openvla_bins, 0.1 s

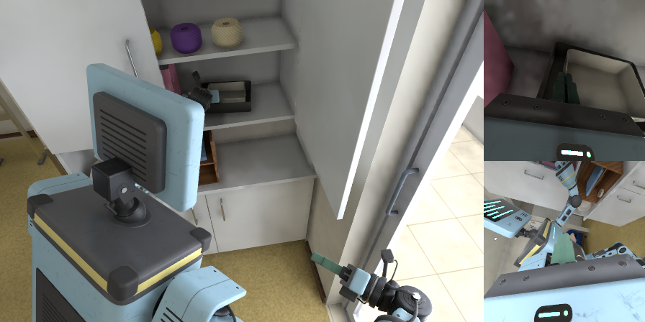R 180 233 747, -79 -35 50, 38 37 85, 0. L -143 -276 1302, 2 -28 96, 100 -6 -3, 2. Camera 1108, -6 -71 -70

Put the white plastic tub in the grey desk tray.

128 128 128 128 128 128 0 128 130 129 128 127 127 1
